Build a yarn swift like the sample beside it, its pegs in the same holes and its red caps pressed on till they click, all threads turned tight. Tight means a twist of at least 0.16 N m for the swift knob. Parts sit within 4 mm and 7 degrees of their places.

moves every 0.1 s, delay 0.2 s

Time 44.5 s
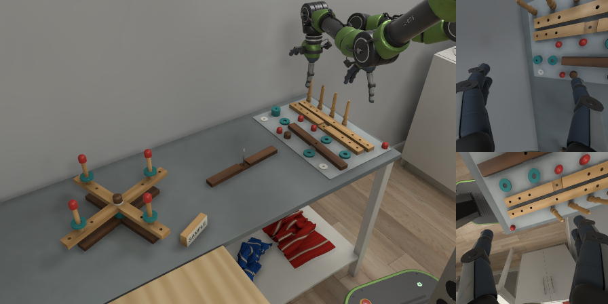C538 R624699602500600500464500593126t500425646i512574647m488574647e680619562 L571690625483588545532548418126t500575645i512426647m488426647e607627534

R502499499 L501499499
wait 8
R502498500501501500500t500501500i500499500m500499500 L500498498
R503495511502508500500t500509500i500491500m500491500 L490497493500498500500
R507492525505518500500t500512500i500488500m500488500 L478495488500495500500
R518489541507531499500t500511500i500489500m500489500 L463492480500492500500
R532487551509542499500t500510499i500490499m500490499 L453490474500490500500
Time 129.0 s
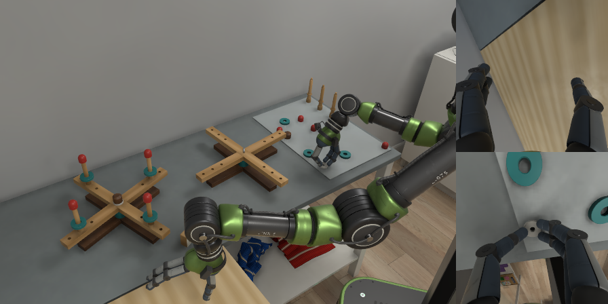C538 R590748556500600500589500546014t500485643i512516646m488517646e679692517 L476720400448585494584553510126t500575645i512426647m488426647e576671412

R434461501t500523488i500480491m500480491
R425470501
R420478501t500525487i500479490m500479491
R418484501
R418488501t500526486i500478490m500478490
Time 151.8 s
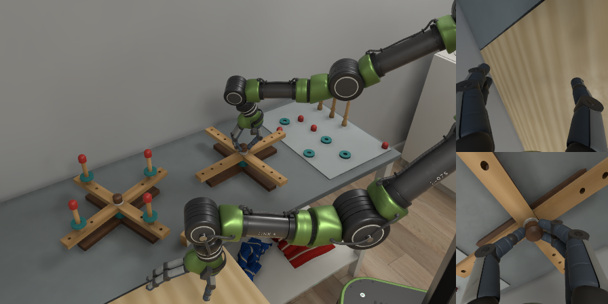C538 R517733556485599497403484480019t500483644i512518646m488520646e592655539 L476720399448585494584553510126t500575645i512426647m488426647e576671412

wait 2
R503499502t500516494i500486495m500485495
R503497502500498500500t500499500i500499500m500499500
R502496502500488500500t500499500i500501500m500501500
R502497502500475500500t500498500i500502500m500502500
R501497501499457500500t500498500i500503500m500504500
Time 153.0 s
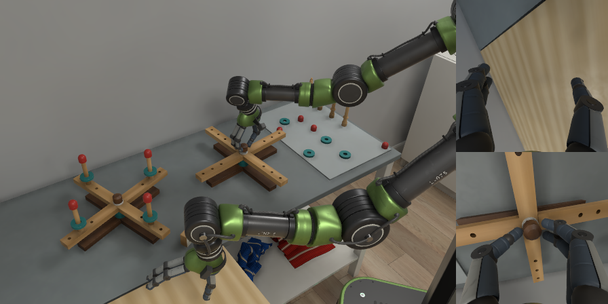C538 R516732557488599488430483431032t500475645i512525647m488525647e595660537 L476720400447585494584553510126t500575645i512426647m488426647e576671412

R500499501501423500500
R500499501501423500500
R500499501501423501500
R500499501501425501500
R500499501501435502500
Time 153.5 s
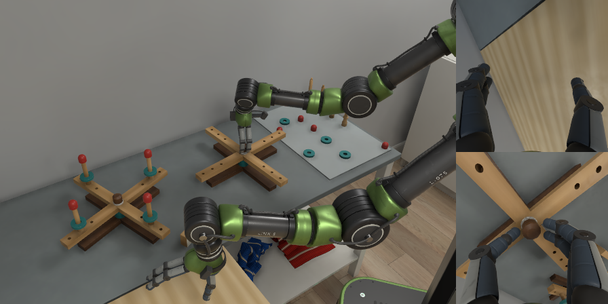C538 R516732556505599483526483405037t500472645i512526647m488526647e604669535 L476720400448585494584553510126t500575645i512426647m488426647e576671412

R500499501501448502500
R500499501501467501500
R501499501501482501500
hold
hold
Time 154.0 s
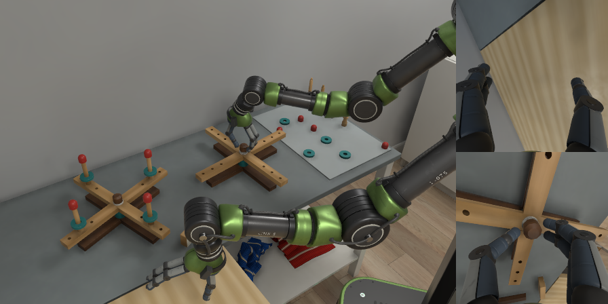C538 R516732557514599493588484455037t500472645i512526647m488526647e609673536 L476720400448585494584553510126t500575645i512426647m488426647e576671412

hold
R501500500
hold
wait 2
R502499501t500508500i500492500m500491500
Rt500512500i500489500m500489500
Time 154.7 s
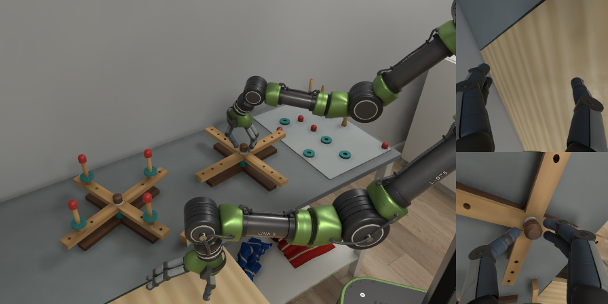C538 R516732557514599494591485461037t500472645i512526647m488526647e609673536 L476720400448585494584553510126t500575645i512426647m488426647e576671412

Rt500503499i500498499m500497499
R502499501499502500500t500512496i500490497m500490497
R502502501499512500500t500523489i500481492m500481492
R502505502500526500500t500532483i500474489m500474489
R502505502500545500500t500530484i500476490
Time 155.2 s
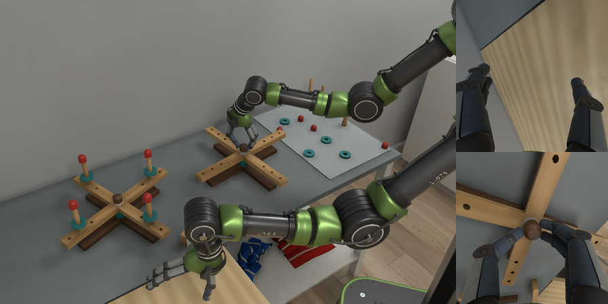C538 R516732557514599494590484460022t500480644i512519646m488519646e609673537 L476720400448585494584553510126t500575645i512426647m488426647e576671412

R503504502500561499500i500476490m500475489
R504504502500572500500
R504503502501577500500
R504503501502579500500
R504503500502580499500
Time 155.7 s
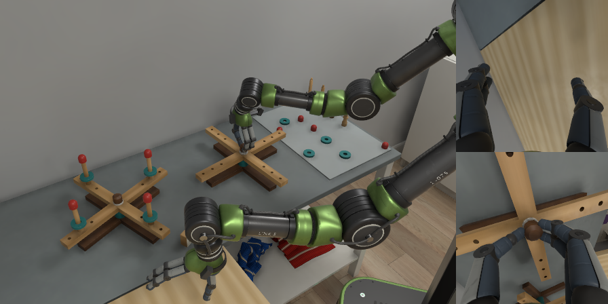C538 R516732557507598484544483412019t500482643i512518645m488518646e606670536 L476720399447585494584553510126t500575645i512426647m488426647e576671412

R504503500501581499500
R504503499501580499500
R504503499501580498500
R503503499501578498500
R503503499501568498500
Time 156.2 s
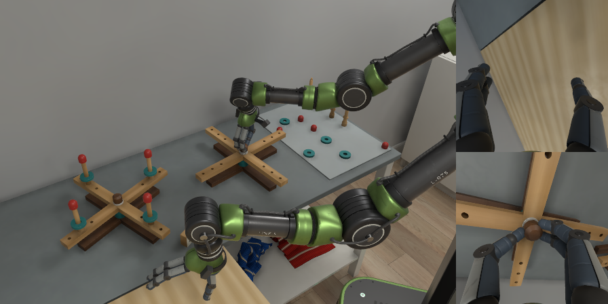C538 R517733557489598486442482421019t500482643i512518645m488518646e598663537 L476719400447585494584553510126t500575645i512426647m488426647e576671412

R503503499500554498500
R503503499500535498500
hold
hold
hold
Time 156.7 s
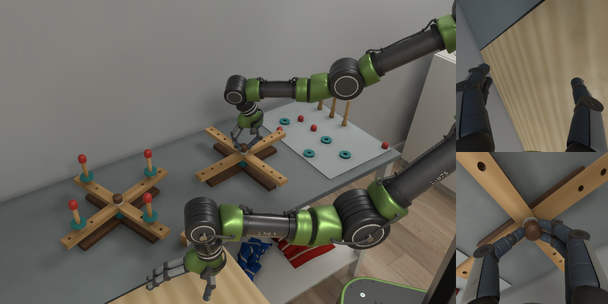C538 R517733557484599498403484484019t500482643i512518645m488518645e591655539 L476720399447585494584553510126t500575645i512426647m488426647e576671412

hold
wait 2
R503500500t500515494i500487496m500487496
R503497500500499500500t500499500i500499500m500499500
R502497501500491500500t500499500i500501500m500501500
R502497501500480500500t500498500i500503500m500503500
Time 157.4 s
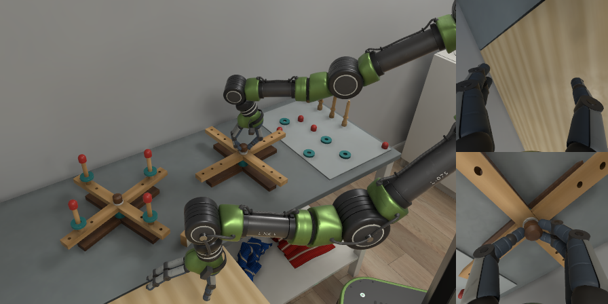C538 R517732557484599498402484488019t500482643i512518645m488518646e591654540 L476720399447585494584553510126t500575645i512426647m488426647e576671412

R501498502500465500500t500498500i500503500m500504500
R501498502500453500500t500498500i500503500
R500498502500444500500
R500499502500441500500
R501499502500439499500i500502500m500502500
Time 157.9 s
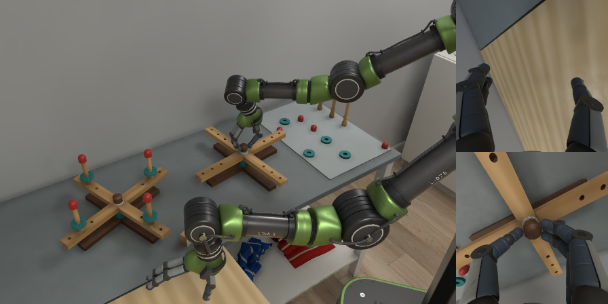C538 R516732557485599493410484458028t500477644i512522646m488522646e593657538 L476720400448585494584553510126t500575645i512426647m488426647e576671412

R501499502501440499500
R501499501501448500500t500498501i500502500m500502500
R501499501501458500500
R502499501501473500500t500497501m500502500
Ri500501501
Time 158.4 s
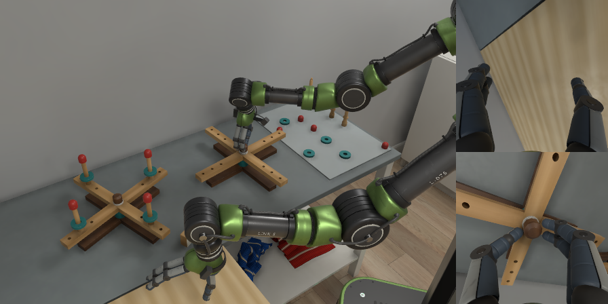C538 R516732557495599485468484407031t500476644i512524646m488524646e598664536 L476720400448585494584553510126t500575645i512426647m488426647e576671412

Rt500498501
hold
hold
hold
hold
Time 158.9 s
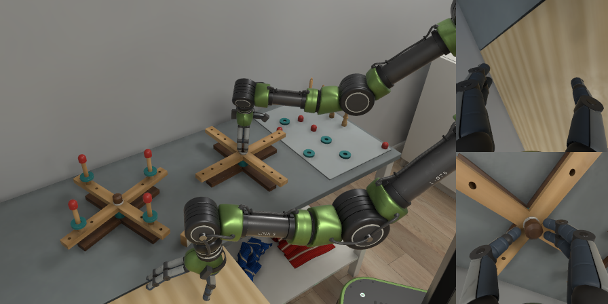C538 R516732557499599485490485402036t500473646i512526647m488526646e601666535 L476720400448585494584553510126t500575645i512426647m488426647e576671412

Rt500509500i500491500m500493501
R501500500t500511500i500489500m500489501
Rt500506500i500494500
R501500500499502501500t500505500i500499500m500494500
R502503500499510501500t500508497i500493497m500495498
R502506501499522500500t500520491i500483494m500487494
R503506500500538500500t500527486i500477491m500480491
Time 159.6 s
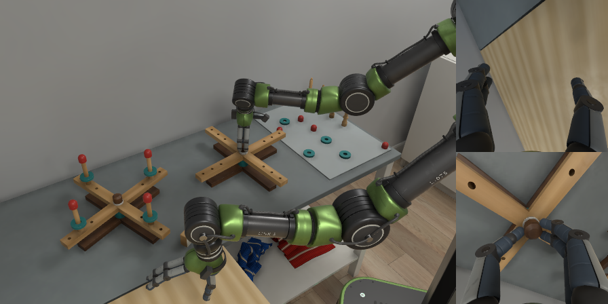C538 R516732557499599485490485402023t500479646i512521648m488519648e601666535 L476720399447585494584553510126t500575645i512426647m488426647e576671412

R503505499500551500500t500528485i500475490m500478490
R503504498500561500500t500530483i500472488m500476489
R503503498500565499500t500531483m500475489
R502503498500567499500i500472488
R502503498500565499500
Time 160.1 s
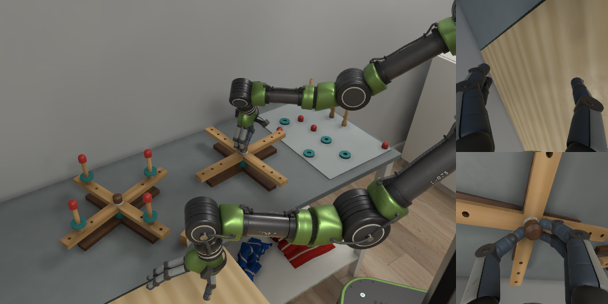C538 R516733557490599486444483419019t500482644i512520646m488518646e596661537 L476719400447585494584553510126t500575645i512426647m488426647e576671412

R503503498500557498500
R503503499500546499500
R503503499500530499500
hold
hold
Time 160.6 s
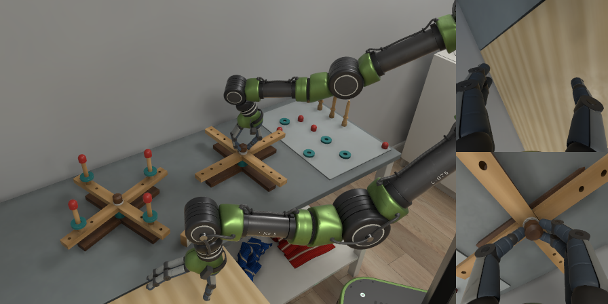C538 R516733557484599498402484486019t500482644i512519646m488518646e591654540 L476720399447585494584553510126t500575645i512426647m488426647e576671412

hold
hold
hold
hold
R502500500t500517493i500485495m500487495
R502497500500498500500t500501500i500499500m500499500
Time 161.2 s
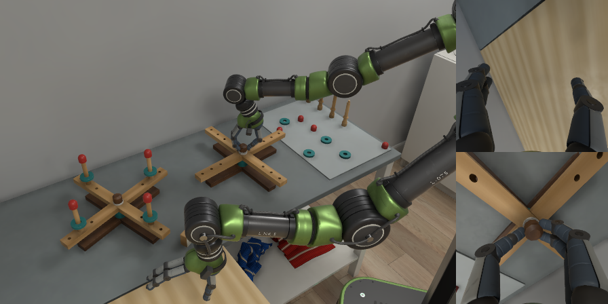C538 R516733557484599500401484499019t500482644i512519646m488518646e591653540 L476720399447585494584553510126t500575645i512426647m488426647e576671412

R502497501500488500500t500499500i500501500m500501500
R502497501500475500500t500498500i500503500m500503500
R501498502500456500500t500497500i500503500m500504500
R501498502500441500500t500495500i500505500m500506500
R500498502501430500500t500494500m500506500
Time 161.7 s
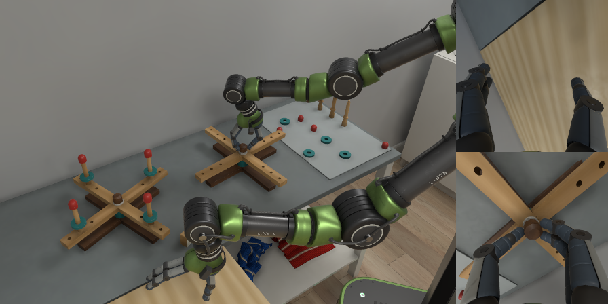C538 R516732557484599497403484484025t500479645i512522647m488520646e591655540 L476720400448585494584553510126t500575645i512426647m488426647e576671412

R501499502501425500500t500494500m500504500
R501499502501423500500t500497500
R501499502501422500500
R501499502501422500500
R501499501502422500500
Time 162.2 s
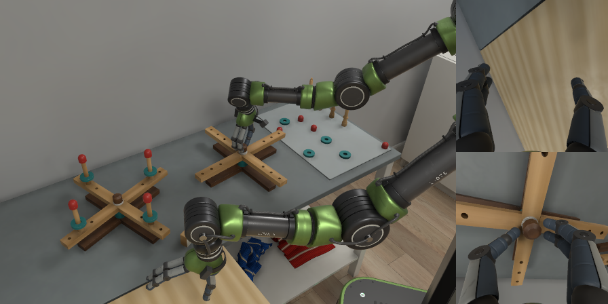C538 R516732557493599484458483411037t500472645i512526647m488526646e597662537 L476720399448585494584553510126t500575645i512426647m488426647e576671412

R500499501502423500500
R500499501501425501500
R499499501501435501500
R500499501501448502500
R500499502501467502500
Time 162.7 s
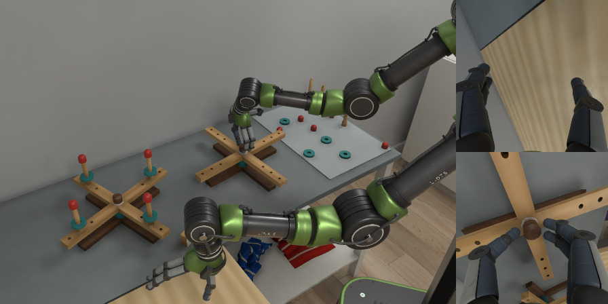C538 R515732557510599486556483419037t500472645i512526647m488526646e605670536 L476720399448585494584553510126t500575645i512426647m488426647e576671412

R501499501500482501500
hold
hold
hold
hold
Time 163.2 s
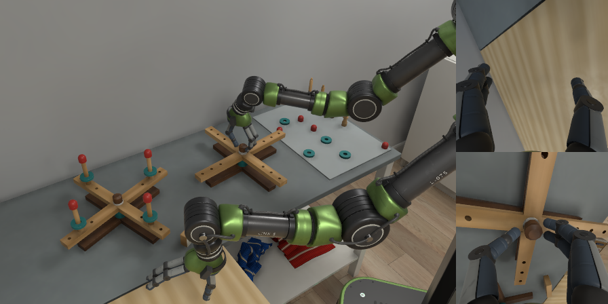C538 R515732557513599491583484446037t500472645i512526647m488526646e608672536 L476720400448585494584553510126t500575645i512426647m488426647e576671412

hold
Rt500507500i500491500m500492500
R502499501t500511500i500489500m500489500
Rt500511500
R502500501500502500500t500506498i500495498m500495498
R502503501501512500500t500517492i500487494m500486494
R502506501500525500500t500528484i500477489m500477489
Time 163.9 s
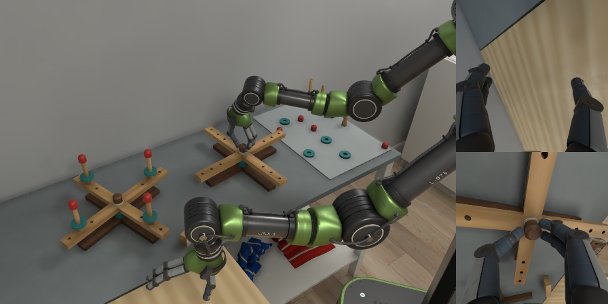C538 R515732557513599491583484446023t500479646i512519647m488520647e608672536 L476720399448585494584553510126t500575645i512426647m488426647e576671412

R503505501500542500500t500529484i500477489m500475489
R504504501500557500500t500529485i500475489m500474489
R504503501500568500500
R504503501501573500500
R504503501501575499500
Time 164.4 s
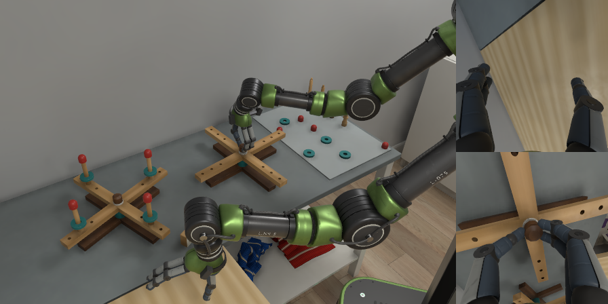C538 R516733557508599485549483415019t500482643i512517645m488519646e606671536 L476720400447585494584553510126t500575645i512426647m488426647e576671412

R504503501501575499500
R504503500501576499500
R504503500501576499500
R503503499501576498500
R503503499500575498500
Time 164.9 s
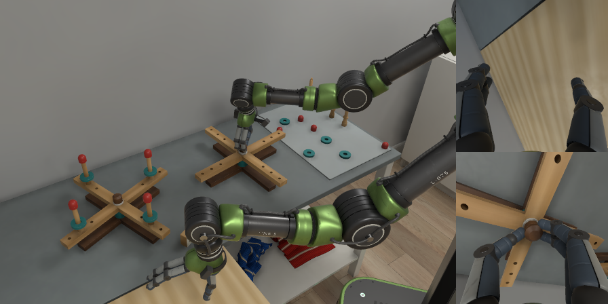C538 R516733557491598485453483413019t500482643i512517645m488519646e598663536 L476719399447585494584553510126t500575645i512426647m488426647e576671412

R503503499500575498500
R503503498500576498500
R503503498499576498500
R503503498499576499500
R503503498499576499500
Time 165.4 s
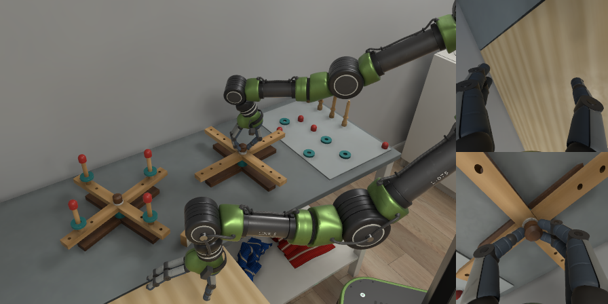C538 R516733557483599500402483495019t500482643i512517645m488519646e591654540 L476720399447585494584553510126t500575645i512426647m488426647e576671412

R502503499499576499500
R502503499498575499500
R501503499498575500500
R501503500498576500500
R501503500498576500500
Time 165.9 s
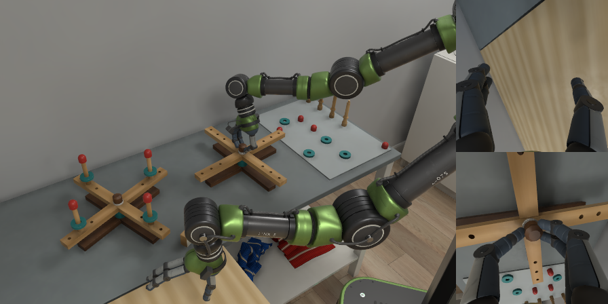C538 R515733556491599515445483582019t500482643i512517645m488519646e593656543 L476720399447585494584553510126t500575645i512426647m488426647e576671412

R501503501498576500500
R501503501499576501500
R502503502499576501500
R502503502499576501500
R501503502499576502500
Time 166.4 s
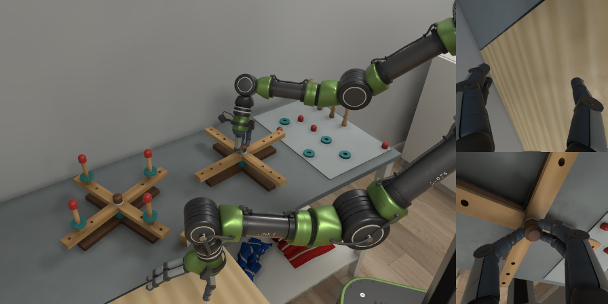C538 R515733556508598516542483589019t500482643i512517645m488519646e601665542 L476720399448585494584553510126t500575645i512426647m488426647e576671412

R501503502499574502500
R501503502500564502500
R501503501500551502500
R501503501500533502500
hold
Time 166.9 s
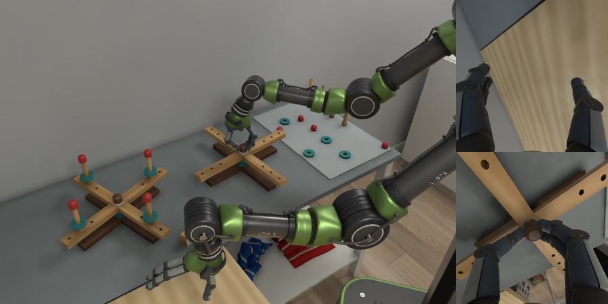C538 R515733557517599503597483516019t500482643i512517645m488519646e608671539 L476720400447585494584553510126t500575645i512426647m488426647e576671412

hold
hold
hold
hold
hold
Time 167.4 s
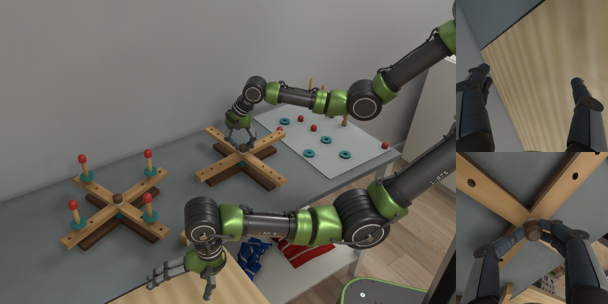C538 R515733557516599499599484494019t500482643i512517645m488519646e608672538 L476720400447585494584553510126t500575645i512426647m488426647e576671412

R502500499t500515494i500487495m500486495
R502497499500498500500t500499500i500499500m500499500
R502497499500488500500t500499500i500501500m500501500
R502497498500474500500t500498500i500503500m500503500
R502498498500455500500t500498500i500503500m500504500
R502498498500438500500t500498500i500503500
R502498499499428501500t500498500
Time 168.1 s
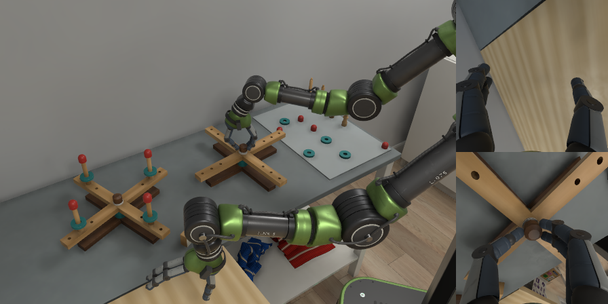C538 R515732557516599502598484510025t500479644i512520646m488521646e609672538 L476720400448585494584553510126t500575645i512426647m488426647e576671412

R502498499499423501500t500499499
R502499500498421501500
R502499499498420501500
R502499499498420501500t500501500
R503498499499420501500
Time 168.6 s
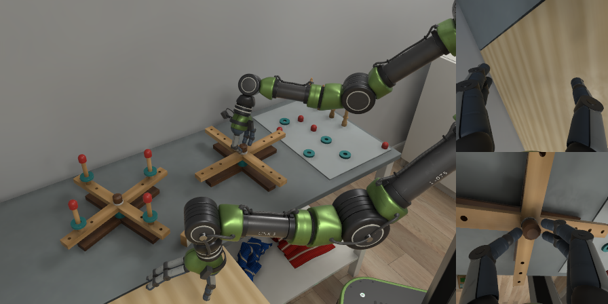C538 R516732557508599515545483588030t500475643i512523646m488524646e604668541 L476720399448585494584553510126t500575645i512426647m488426647e576671412

R503498500499420500500
R504498500499420499500t500501500
R504498500499420499500t500502500
R504498500499420499500
R504498501499420499500
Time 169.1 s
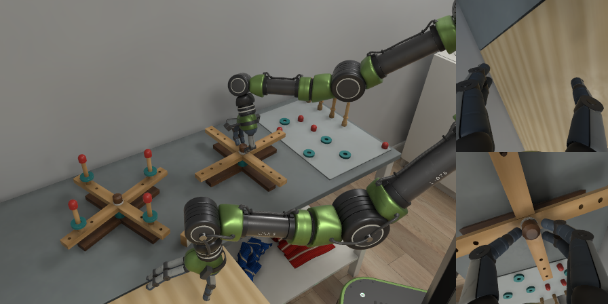C538 R516732557490599514442483580030t500476644i512523646m488524646e595659543 L476720399448585494584553510126t500575645i512426647m488426647e576671412

R504499502500420499500
R503498501500420499500
R503499502500420499500t500502499
R502498502501420499500
R502498502501420499500
